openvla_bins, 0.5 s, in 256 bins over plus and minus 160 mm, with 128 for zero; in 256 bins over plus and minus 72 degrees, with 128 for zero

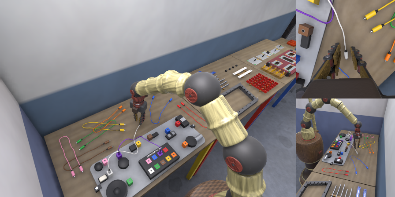R -59 137 1087, -3 67 74, -88 -36 30, 28. Base. Camera 1755, 6 -71 -70

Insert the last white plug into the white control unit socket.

137 133 166 129 124 125 53 128 128 128
